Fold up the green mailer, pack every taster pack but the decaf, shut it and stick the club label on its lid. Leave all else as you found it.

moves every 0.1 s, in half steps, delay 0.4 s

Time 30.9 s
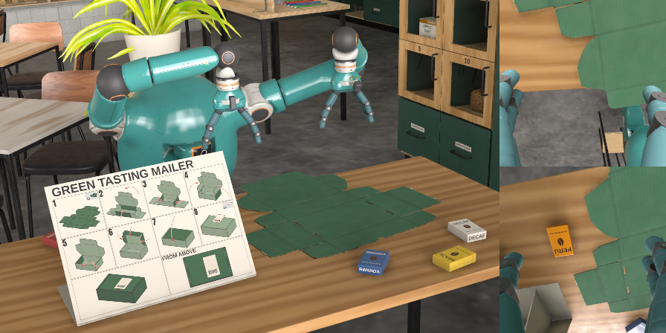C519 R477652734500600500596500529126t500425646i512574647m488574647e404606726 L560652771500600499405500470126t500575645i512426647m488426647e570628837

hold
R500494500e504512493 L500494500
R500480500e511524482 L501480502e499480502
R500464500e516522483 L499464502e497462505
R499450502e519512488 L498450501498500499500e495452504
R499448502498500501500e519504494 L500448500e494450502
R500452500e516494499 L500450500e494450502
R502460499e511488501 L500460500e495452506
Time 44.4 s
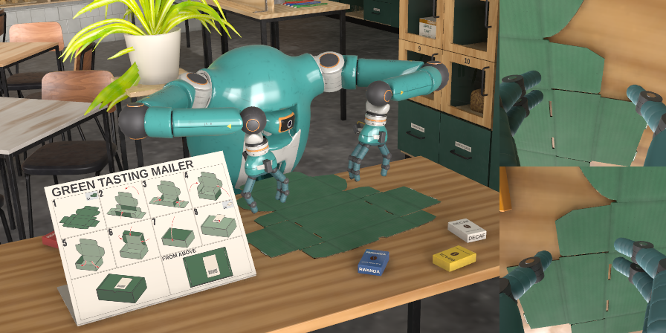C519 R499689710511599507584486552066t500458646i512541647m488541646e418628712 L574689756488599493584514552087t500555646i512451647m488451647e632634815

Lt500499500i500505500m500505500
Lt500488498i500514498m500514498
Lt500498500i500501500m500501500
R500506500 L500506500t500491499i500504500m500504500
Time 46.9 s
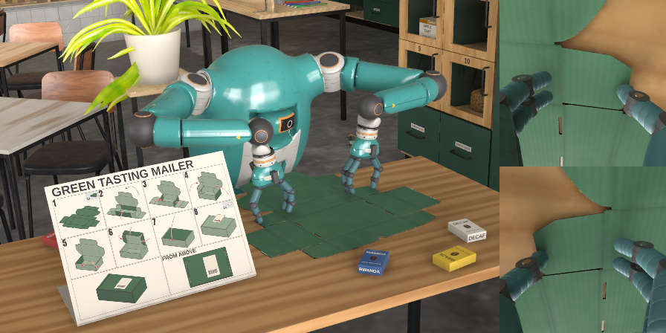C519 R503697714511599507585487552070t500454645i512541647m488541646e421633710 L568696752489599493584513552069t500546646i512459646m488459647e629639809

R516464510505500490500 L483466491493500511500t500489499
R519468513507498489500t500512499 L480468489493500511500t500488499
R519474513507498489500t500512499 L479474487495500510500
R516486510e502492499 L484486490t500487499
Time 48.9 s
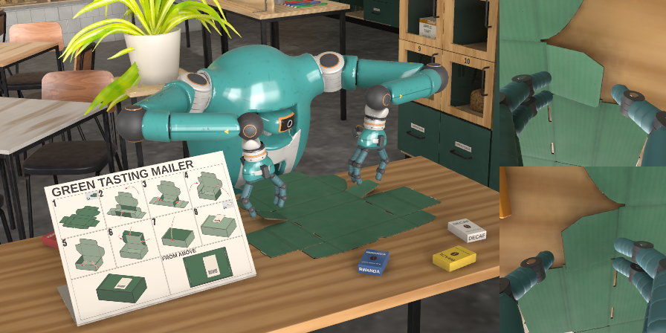C519 R497695711510599507585488552065t500459645i512541647m488541646e418632712 L573695756490599494585512551065t500541645i512459646m488459646e631637813

R523464514501500498500 L477464486497500503500
R524460516504500493500 L475460485494500508500
R529458519510500484500 L471460481491500517500t500499501
R531462520516500476500t500501501 L469462480487500525500
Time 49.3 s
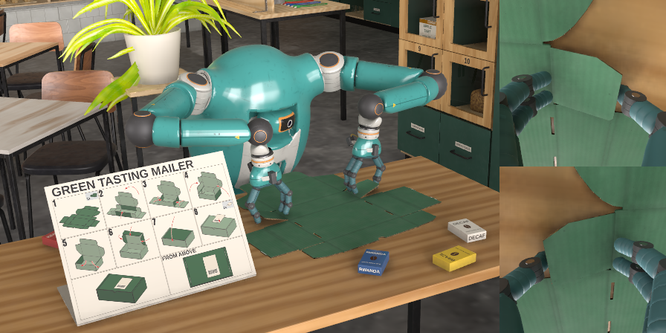C519 R502696713508600505585491552066t500458645i512541647m488541646e423633710 L569696753493600496585508552066t500543645i512459646m488459646e628638806

R534472521519500471500e479500506 L466472479481500529500t500498501
R535482521520500469500 L462482478480500531500t500498500
R535490521519500467500 L465490479481500533500
R531496520519500467500 L469496480481500533500t500498500
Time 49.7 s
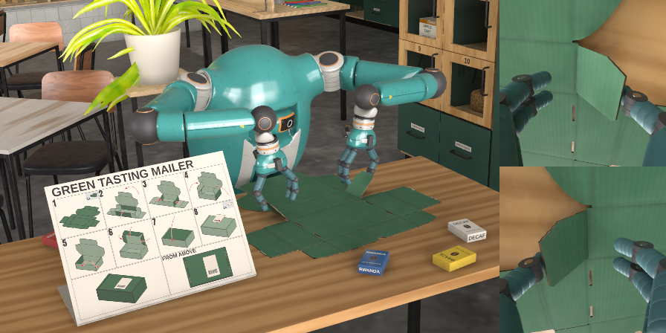C519 R508688717516598510584481551067t500457645i512541647m488541646e423631710 L563687749484598490584519551067t500543645i512459646m488459646e628637806

R526504517521500466500 L472504483481500533500t500498500
R523512514521500466500 L475512487481500533500
R520518511518500470500 L479520487480498531500
R517524509517500472500t500501499 L482524489481498529500e503534539
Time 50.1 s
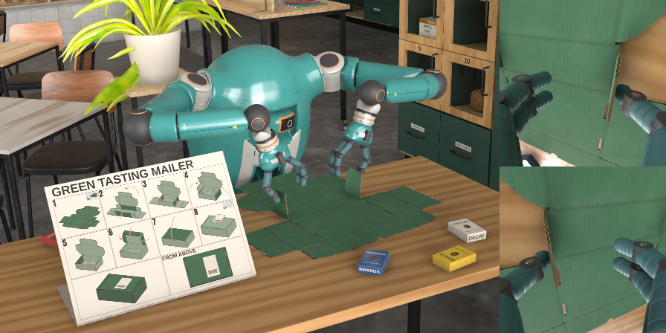C519 R516684722538590523577456547067t500457646i512541647m488541646e418635712 L555683745462590477577544547066t500542646i512459646m488459646e630641812

R515530508515500475500 L487528491485500525500t500499499
R510530505513500479500t500501499 L492530494487500521500t500500499
R505520503507500488500 L495520497491500513500
L498508499
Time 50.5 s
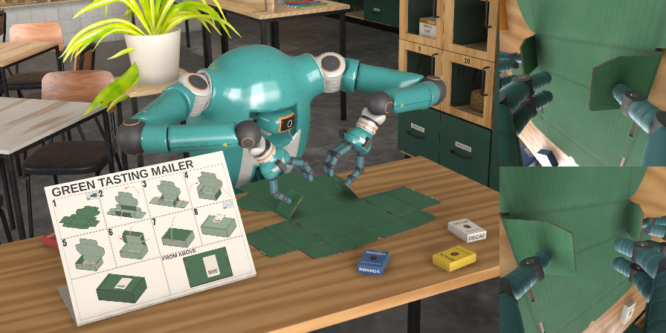C519 R521686725557575535564434539066t500458646i512541647m488541646e413643715 L550686741443575465564567539065t500541646i512459646m488459646e631649820

Lt500503501
Rt500498501 Lt500504501
R498498499499500502500t500504501i500496500m500496500 L502498501501500498500t500497501i500504500m500504500
R485468492493500512500t500512501i500488500m500488500e500458492 L513470509509500487500t500488501i500512500m500512500
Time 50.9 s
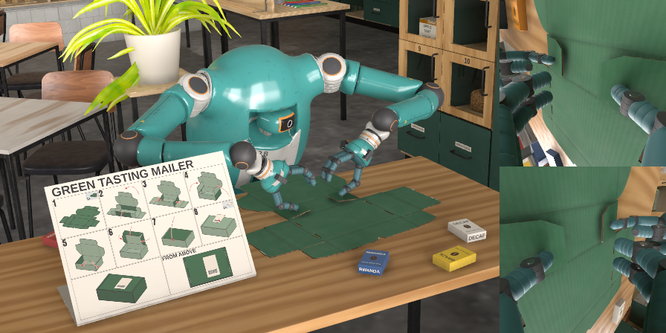C519 R523691726565564540555423534063t500460645i512541647m488541646e411649717 L548690740435564460555577533063t500539645i512459646m488459646e631654824

R470436482486500523500i500488500m500488500 L530436518516500476500i500512500m500512500
R447426470477500536500t500505500i500489500m500489500 L553426532523500464500t500495500i500511500m500511500
R435440463472500546500t500503500i500495500m500495500 L565442541528500454500t500497500i500505500m500505500
R447454470467502550500t500503500i500499500m500499500 L552454534528500448500t500497499i500501500m500501500
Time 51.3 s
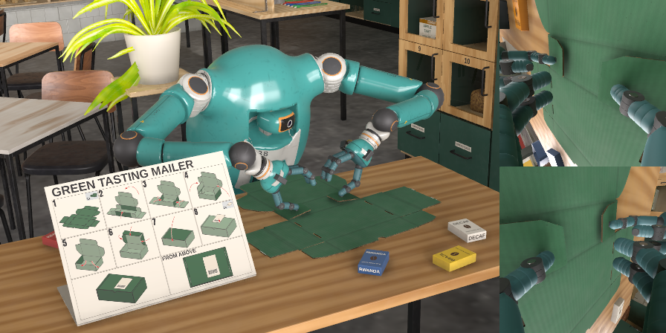C519 R522690726564566539556425534060t500462645i512539647m488539646e411646716 L548689741436566461556575534060t500538645i512461646m488461646e631651823

R470468484462502547500t500510498i500495499m500496499 L527468521525498444500t500490498i500504499m500504499
R491486498459502544500t500503499i500497499m500498499 L507484508521498444500t500497499i500503499m500503499
R502502506458504540500t500499500i500499500m500498500 L494500500516498443500t500502500i500501500m500501500
R508524506466504531500m500500501 L493522496511498453500
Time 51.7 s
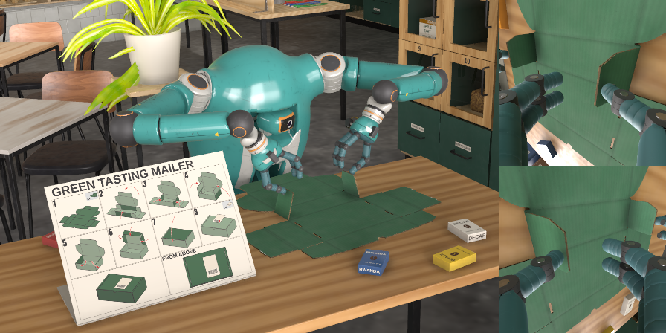C519 R510676719543587525574450545039t500471646i512528647m488528646e413629714 L560676748458587473574550545039t500529646i512472647m488472647e633635818

R507536504475502522500t500497501 L496536495509498466500t500503501
R504526501486502510500e529500493 L499528496505498482500
R502510501495500504500
hold
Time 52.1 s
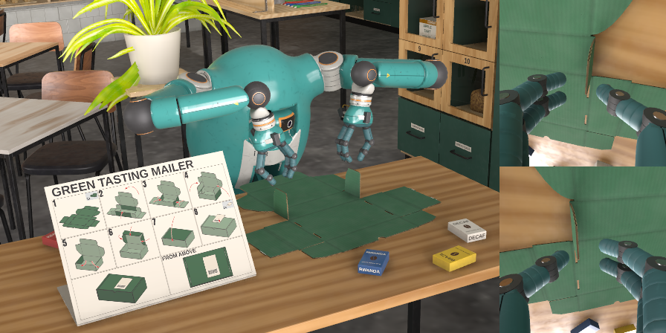C519 R508675718515599497584489552034t500475645i512525646m488526646e428625709 L562674750496599485585511551034t500525645i512474646m488474646e624630798

hold
hold
hold
R501520498t500505500i500495500m500495500 L502520499t500495500i500504500m500504500e504504505
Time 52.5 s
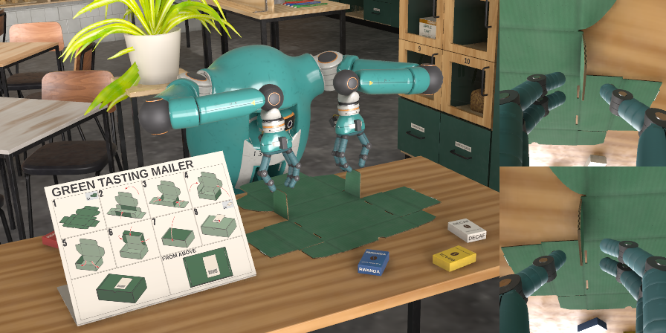C519 R509679718507599488585500552036t500473646i512526647m488526647e432625708 L562678749507599488585500552036t500527645i512474646m488474646e622631793

R503538495 L503540497
R504548493t500505500i500495500m500495500 L503548495t500495500i500505500m500505500
R503544495t500505500i500495500m500494500 L503542495t500495500i500504500m500504500
R501526498t500505500i500495500m500495500 L501526498t500495500i500504500m500504500
Rt500505500i500495500m500494500 Lt500495500i500504500m500504500
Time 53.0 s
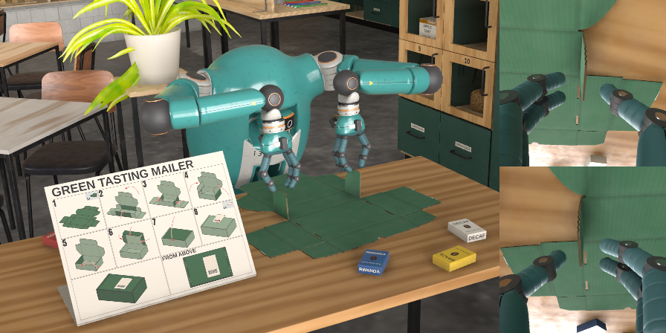C519 R509682718507599488585500552032t500475646i512524647m488524647e432627708 L562681749507599488585500552033t500525646i512475646m488475646e622632794

R500500500t500505500i500495500m500494500 Lt500495500i500504500m500504500
Rt500505500i500495500m500494500 L500500500t500495500i500504500m500504500
Rt500505500i500495500m500494500 Lt500495500i500504500m500504500
Rt500505500i500495500m500494500 Lt500495500i500504500m500504500
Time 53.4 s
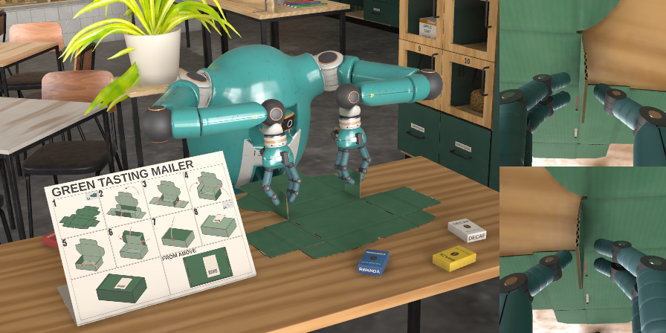C519 R509689717507599488585500552020t500481646i512518647m488518647e432630708 L562688748507599488585500552021t500519645i512480646m488480646e622635794

Rt500505500i500495500m500494500 Lt500495500i500504500m500504500
Rt500505500i500495500m500494500 Lt500495500i500504500m500504500
Rt500505500i500495500 Lt500495500i500505500m500505500
Rt500500499i500495500m500499499 Lt500496500i500505500m500505500
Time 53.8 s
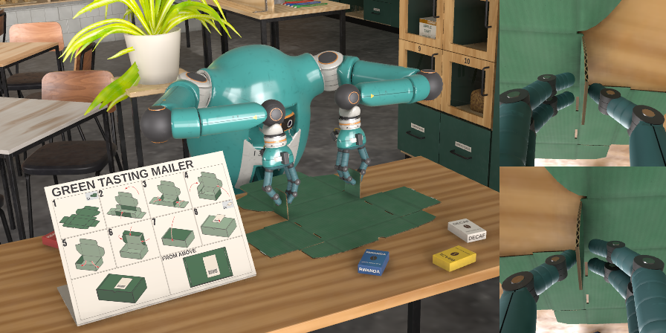C519 R509689717507599488585500552008t500487646i512513647m488511647e432630708 L562688748507599488585500552011t500513645i512485646m488485646e622636794

Rt500510495i500493497m500491496 Lt500497500i500505500m500505500
Rt500520489i500487493m500484492 Lt500495498i500503499m500503499
Rt500527484i500482490m500479489 Lt500485492i500510495m500510495
Lt500477485i500516491m500516491
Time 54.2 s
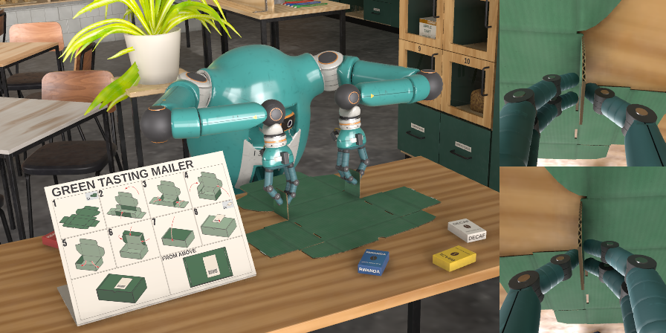C519 R509689717507599488585500552000t500491646i512508647m488508648e432630708 L562688748507599488585500552001t500508646i512489647m488489647e622635794

Rt500525485i500482490m500479489 Lt500475484i500519490m500519490
hold
hold
R506500505500502500500 L507500502500502500500
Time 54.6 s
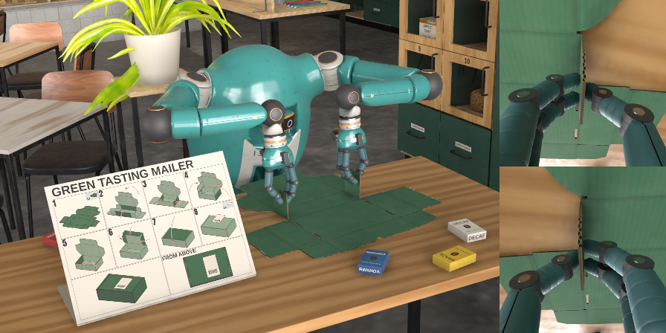C519 R509689717507599488585500552000t500492645i512507646m488506647e432630708 L562688748507599488585500552000t500506645i512491646m488491646e622635794

R512500511500504500500 L516500504500504500500
R523500520500506500500 L530500508500506500500
R531500526500510500500 L539500511500508500500
R535500531500510500500 L543500512500510500500
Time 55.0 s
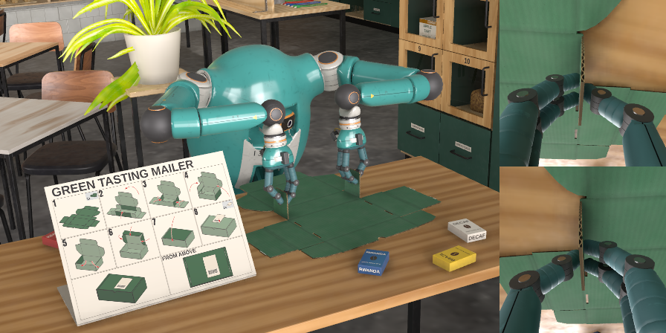C519 R510689717507599488585500552000t500492645i512507646m488506647e433630708 L563688748507599488586500552000t500505645i512491646m488491646e622635795

R532500530500510500500 L541500513500510500500
R523500522500508500500 L532498509500508500500
R517500516500506500500 L523500506
R509500508 L511500503500502500500
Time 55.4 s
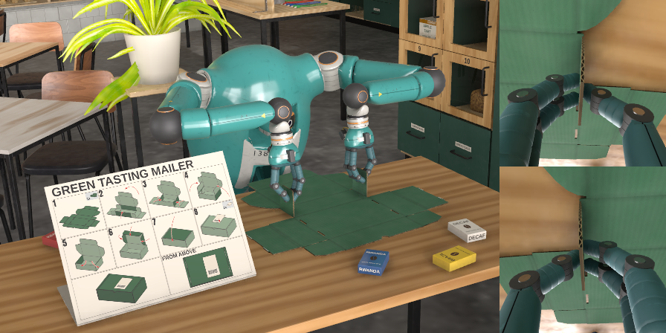C519 R516689722507599488588500547000t500492645i512507646m488506647e441632707 L570689750506599488588500547000t500505645i512491646m488491646e627634802

hold
hold
hold
hold
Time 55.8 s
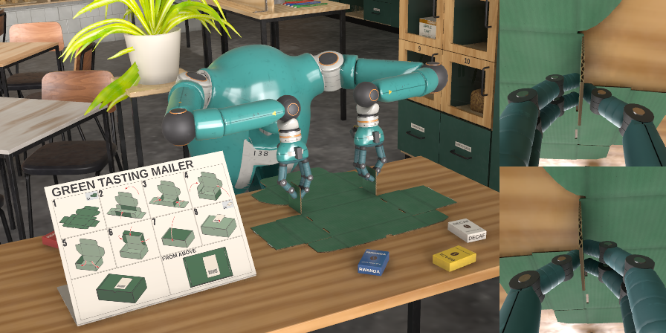C519 R520689726506599487590500543000t500492645i512506646m488506647e446632706 L576688751506599487590500543000t500505645i512491646m488491646e629633808

R500498500t500513494i500491496m500489495 L500498500t500488494i500510496m500510496
Rt500501500i500499500m500499500 Lt500499500i500501500m500501500
R500496500t500499500i500501500m500501500 L500496500t500501500i500499500m500499500
Rt500497500i500503500m500503500 Lt500502500i500497500m500497500
R500496500t500497499i500503499m500503499 L500496500t500503499i500496499m500496499
R500492500t500492499i500508499m500509499 L500492500t500510500i500492500m500492500
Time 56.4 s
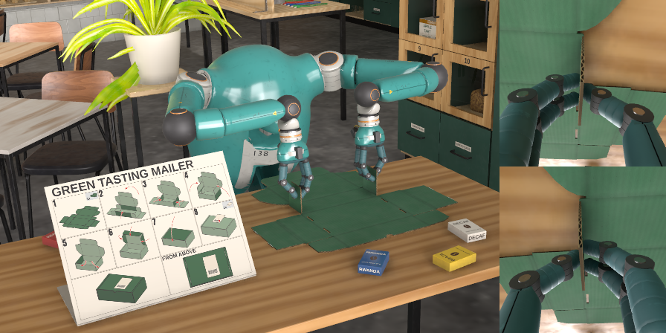C519 R520689726506599487590500543000t500492645i512507646m488507647e446632706 L576688751506599487590500543000t500506645i512491646m488491646e629633808

R497466505t500484500i500516500m500516500 L499466504t500519500i500484500m500484500
R497438503t500478500i500523501m500523500 L499438504t500525501i500478501m500478501
R502434479499498498500t500475500i500526501m500525500 L514436485498500501500t500525500i500476500m500476500
R507452448501498496500t500483500 L536452460497500503500t500517500i500484500m500484500
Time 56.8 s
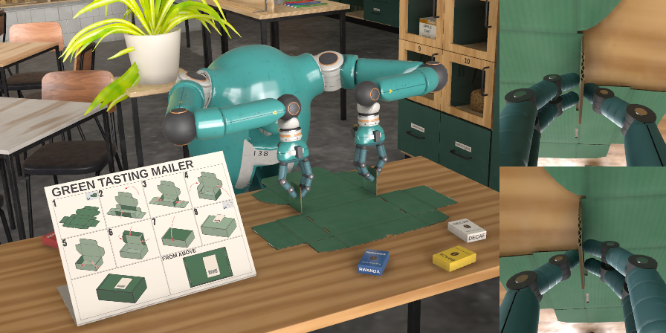C519 R520688726506599487590500543004t500488645i512510646m488510647e446632706 L576688752506599487590500543004t500509645i512488646m488488646e629632808

R514478416502498491500e473488502 L558478435493502506500
R518498394499500490500 L569498419492502507500e501498504
R520508385499500490500m500502500 L577510414492502507500
R520510385499498490500t500499500 L576510412492502507500t500501500
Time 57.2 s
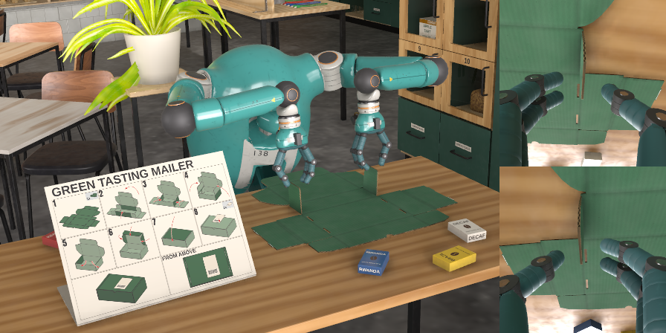C519 R520677723507599487590499544053t500464645i512534647m488534647e444626706 L578676750505599486590501543054t500536646i512465647m488464647e629627809

R520512387498498488500 L574514413491502505500
R522516391498498488500 L570516414491502505500
R522528406 L560528423493500504500
R524542422499500496500 L546542432494500502500
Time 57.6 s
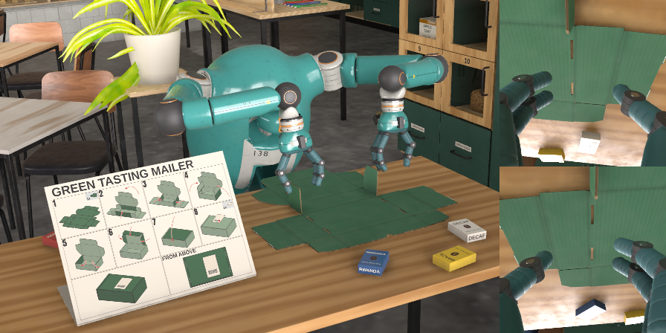C519 R523676701514598488590493544065t500459645i512541647m488540647e441627707 L593675733500598481591508541065t500541646i512460646m488460647e629628808

R524552441 L533552444
R520550456498500499500 L522552456498500499500
R513530475 L511534474
hold
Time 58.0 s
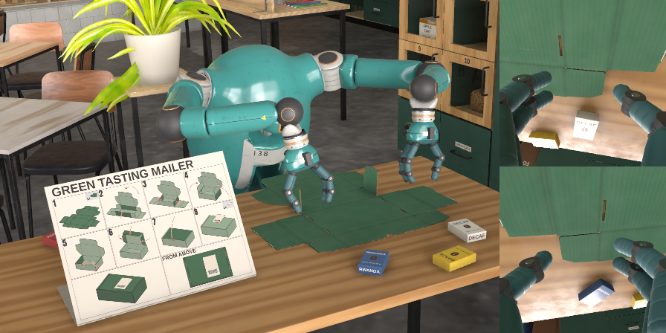C519 R528681679520597488588487545066t500458645i512541647m488541647e446632706 L607680715496597477591513540065t500542646i512460646m488459647e626633800

R500500500
hold
R500502500
hold
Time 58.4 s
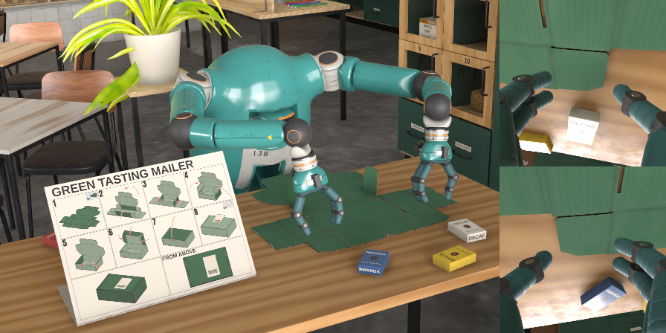C519 R532689671521597488588486545066t500458645i512541647m488541647e450635706 L611688707496597476591514540065t500542646i512460646m488459647e623637796

hold
hold
R500502500
hold
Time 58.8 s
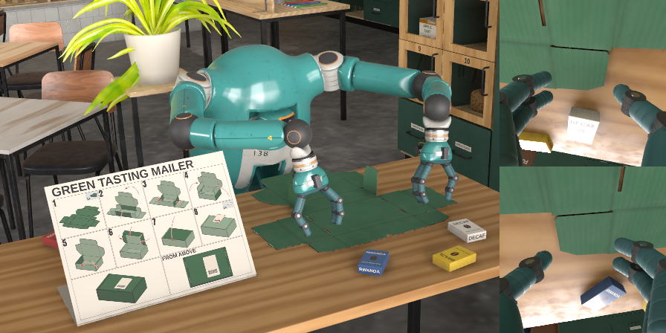C519 R532689671521597487588487545066t500458645i512541647m488541647e450635706 L611688707496597475591514540065t500542646i512460646m488459647e623637796

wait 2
R498526501e496508501 L500526500
R496550501e496518501 L498550501
R498552501e496520501 L498552501
R500534500 L500534500e501510502
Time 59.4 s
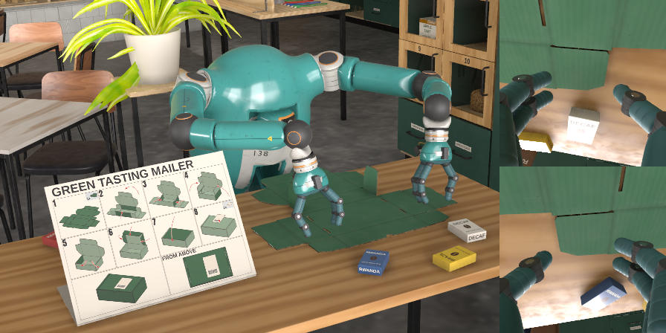C519 R532689671521597487588487545066t500458645i512541647m488541647e450636706 L611688707496597475591514540065t500542646i512460646m488459647e623637796

R500518500 L501518502
hold
hold
R513508509 L486508494
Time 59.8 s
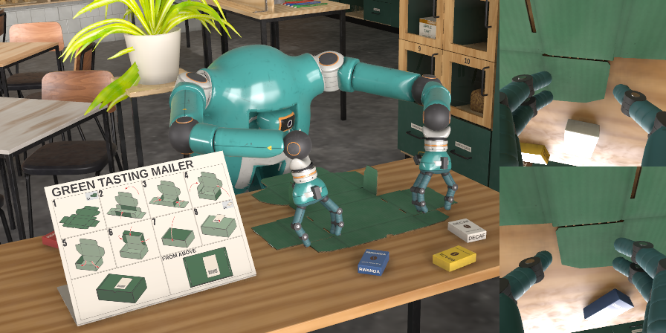C519 R531698671521597487588487545066t500458645i512541647m488541647e450639707 L610697707496597476591514540065t500542646i512460646m488459647e623641796

R525506515 L473504487
R532504515 L468504485
R526504511 L473504487
R517504509t500503501 L483504493
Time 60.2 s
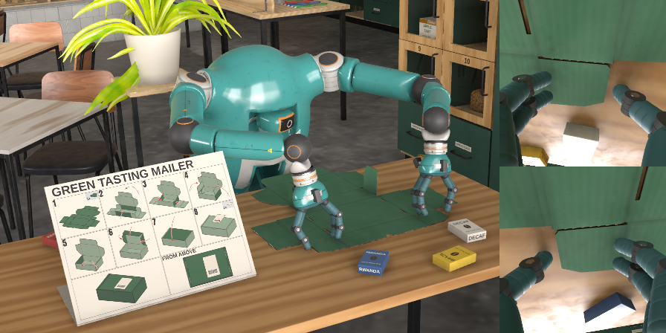C519 R531698671521597487588487545065t500458645i512541647m488541647e451639707 L611697707497597475591513540065t500541645i512460646m488459647e623640796

R507502504 L491502497t500497500
R503498503t500506501 L496496499t500494500
R501490502t500507500 L498490501t500493500
R502478501502498493500t500508500 L498478501497500505500t500492500
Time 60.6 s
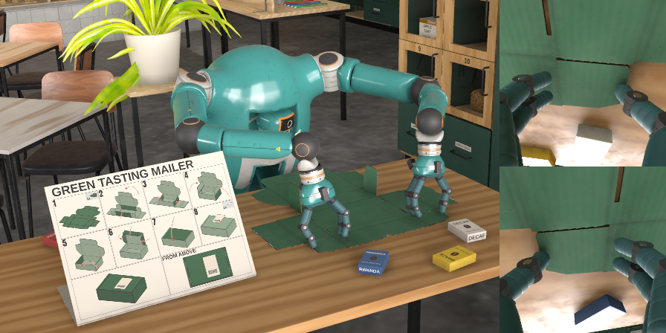C519 R536698673520597487588488545069t500454645i512541647m488541647e455639707 L605697705498597476591512540069t500546645i512460646m488459647e621641793

R505468503503498491500 L496468499497502509500t500492500
R507464504505498490500t500508499 L493464496495502510500t500492500
R511462507505496490500t500508499 L490464495495502510500t500491500
R515462508505496490500t500509499 L486464494495502510500
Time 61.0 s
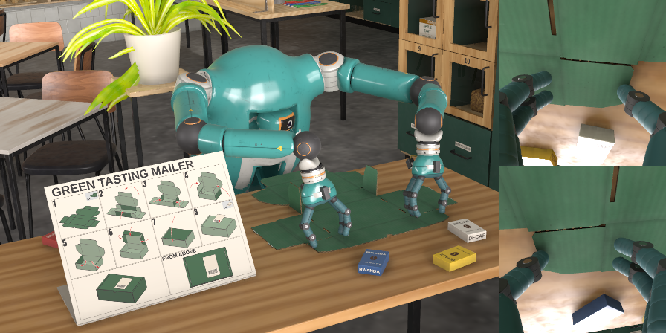C519 R536697674521597487588487545069t500455646i512541647m488541647e454638707 L605696705497597476591513540069t500546646i512460646m488459647e621640794

R517464509505498490500t500510499 L481464491495502510500t500490499
R520470511505498488500 L478468490495504510500t500489499
R521476513505496490500t500510499 L478474490497504511500
R517486509t500510499 L483486493t500489499
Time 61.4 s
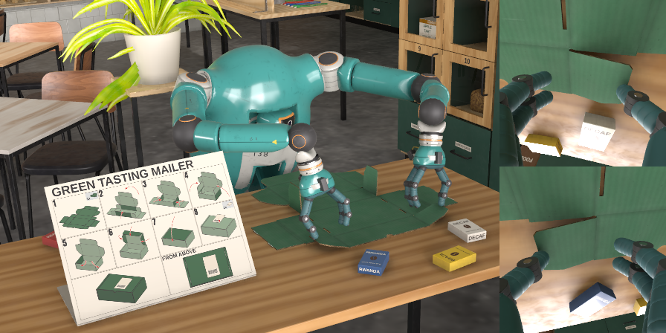C519 R537690674527596490587481546069t500455646i512541647m488541647e452636706 L605689705491596473590519539069t500545646i512460646m488459647e622638795

R512496507503498495500t500510500
R507504504t500510500
Lt500491500
hold
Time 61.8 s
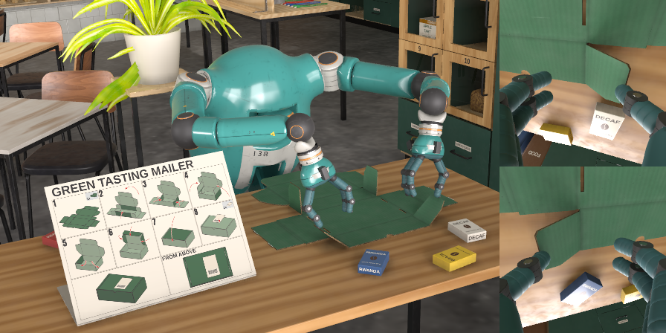C519 R540683676532594493585475547067t500457645i512541647m488541647e452635706 L601682703485595471589525537066t500543645i512460646m488459647e622636794

R505506503 L496508499499500502500t500492500
R491510497501500502500 L510510505500500500500
R476512489499500504500 L524514511501500498500
R466512483497502505500 L536512516503498495500t500495500e510496518
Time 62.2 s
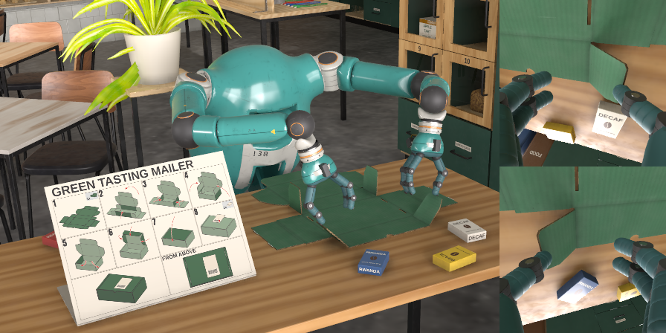C519 R540682676533594493585474547066t500458645i512541647m488541647e452635706 L601681703485595471590525537065t500541645i512460646m488459647e622636794

R463510480496502507500t500499500 L539512518504498493500t500502500e508490514
R468530485495502510500t500493500 L532530515505496490500t500506500
R478556488494504514500t500492500 L522554510507496488500t500507500
R492564494493504512500e513514500 L509562503507496488500
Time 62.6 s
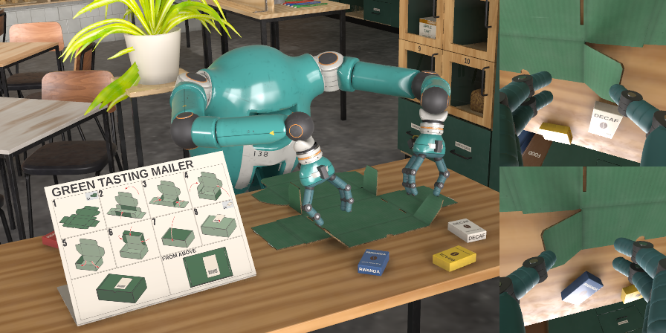C519 R537684674530595492585477547058t500465645i512541647m488541647e449635706 L605683705487595472590523537058t500535645i512460646m488459647e623636796

R504556499495502510500 L499556498505498490500
R514534506496502507500 L486534494504498493500
R525510513 L476510489
R527486513499500502500 L473488487501500496500
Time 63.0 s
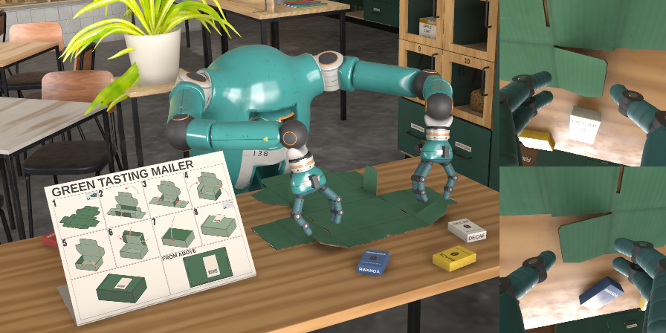C519 R530692671522597488588486545064t500460645i512541647m488541647e449637706 L611691708496597475591514540063t500540645i512460646m488459647e623638796

R522472512 L476474489499500498500
R522464512501500498500 L476462489499502502500t500501500
R527460515505498490500 L473460487497502509500
R532460517509496483500 L469460486493504517500
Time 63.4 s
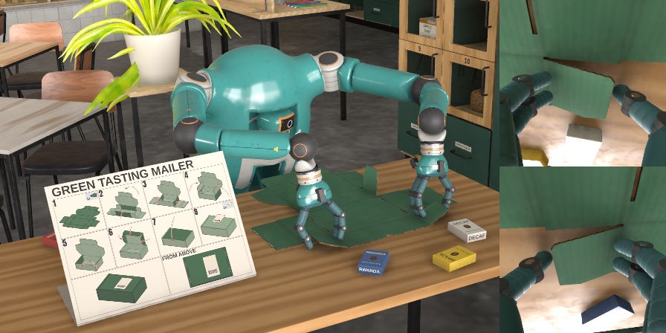C519 R534698672517597485589491545065t500458645i512541647m488541647e455638707 L608697706500597478591509542065t500541645i512460646m488459647e621640793

R532464517511494476500t500501501 L466462485487506525500
R533472519514492471500 L464472484486506529500t500498501
R537480520515492468500t500502501 L461480482485508534500
R537488518517492466500t500502500 L462490484483508534500
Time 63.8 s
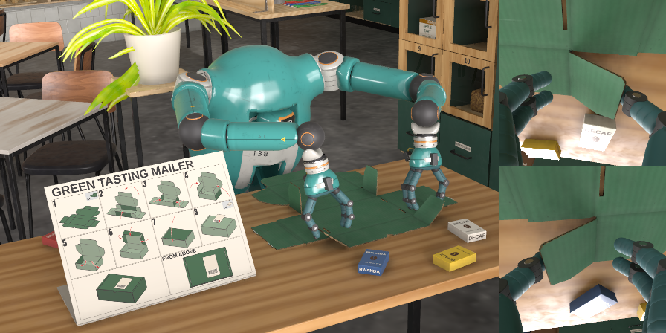C519 R540690675522597487588486545067t500457645i512541647m488541647e456636707 L602689704497597476591513540066t500543645i512460646m488459647e620637791

R532496517517492466500 L466496485483508534500t500498500e505528515
R525506515517492466500 L471504488485508534500e502532514
R525512513517492466500 L474512489483508534500e502536514
R522520510515492468500t500501500 L476520490485506532500e498546513
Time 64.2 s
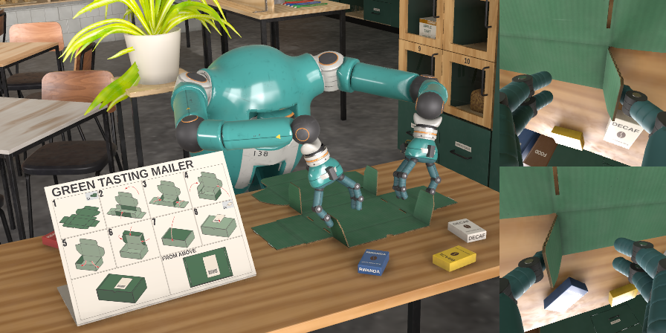C519 R548684680542591499580463547067t500457646i512541647m488541647e453640707 L594683700474591466587537533066t500543646i512459646m488459647e621641794

R519524509514494471500 L481524491486506529500e493550511
R513530509513496473500 L486530494487506527500
R508532506510496478500 L490530495488504522500
R505522503504498486500t500501499 L493520498493502512500
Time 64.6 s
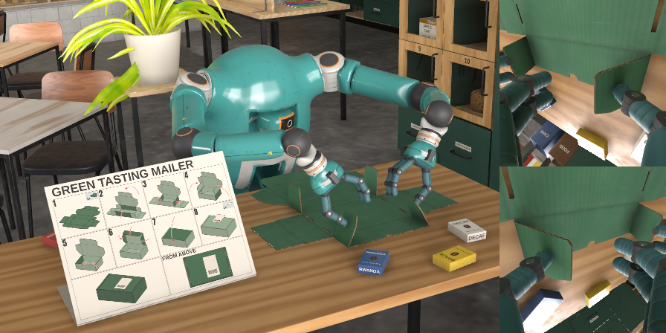C519 R554685683563577512565440546066t500458646i512541647m488541647e450649708 L587684697451577459577560522065t500542646i512459646m488459647e621649796

Rt500500499 Lt500500499
hold
Rt500497500 Lt500502500
R498498501501500502500t500496501 L502498501502500499500t500496500i500504500m500504500
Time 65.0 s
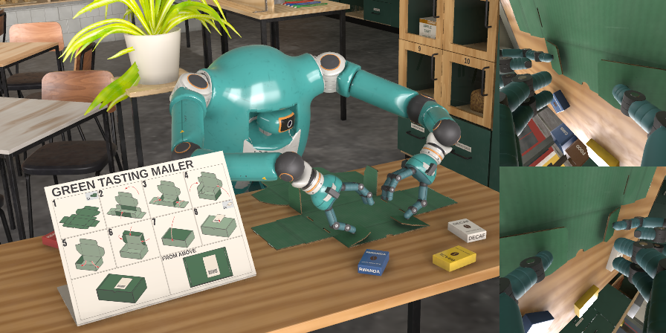C519 R557691685575564520552426542063t500460646i512541647m488541647e449658711 L584689696437563455565575514064t500540646i512459646m488459647e619657798

R488470495497502511500t500495501e494460487 L515468508507498488500t500495501i500511500m500511500
R473442485490504522500e490432480 L534436515511494476500
R451430475483506534500 L556424525518492463500t500495500i500505500m500505500
R438446473482508543500t500501500 L570442531523488458500t500495500i500503500m500503500
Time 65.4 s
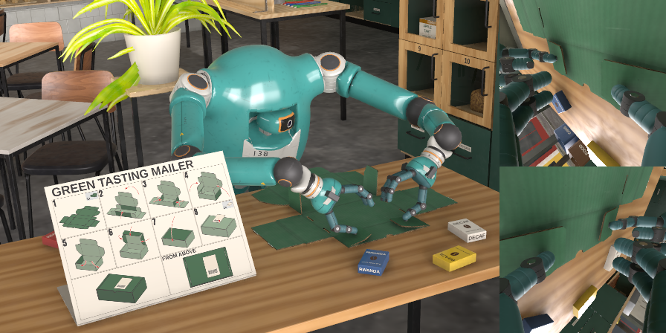C519 R557691685575563520551425542063t500461645i512541647m488541647e449658711 L584689696437563455565575514063t500540645i512459646m488459647e619657798

R447450485481510549500 L561450523529480472500t500493499i500505499m500505499
R465456508485510555500 L541462513534470496500t500498500i500502500m500502500
R493470546491508559500 L521476502535462519500t500494499i500505499m500505499
R515490577496506562500 L512490498531456534500t500501500i500499500m500499500
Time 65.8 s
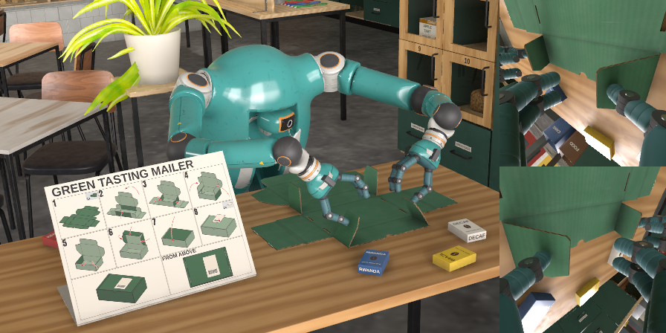C519 R549680681562577512566440546067t500456646i512541647m488541647e446642707 L593678700453579459578558524048t500534646i512469647m488469647e624642798

R531514589500504554500 L507498496531454541500
R540530584501504544500 L507498496531454541500i500498501
R545546568500502527500e583502525 L505496494529454539500
R550556554 L505498496529454539500e498506499
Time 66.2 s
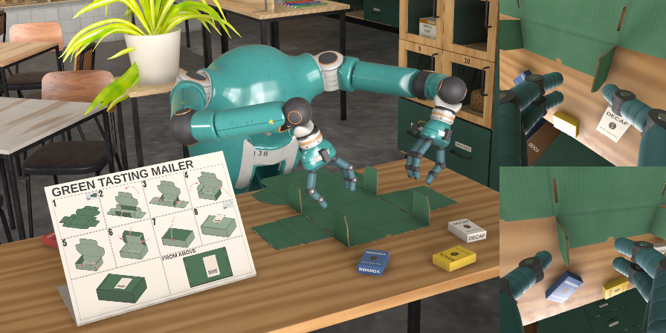C519 R542673686527596501586475545066t500458646i512541647m488541647e459628707 L601671703460587470567550554038t500528645i512473646m488472646e622636794

R548558542501500502500 L505500496529454539500
R541550533 L505496496529454539500
R525532520 L506500498531454541500
L506498498529454541500
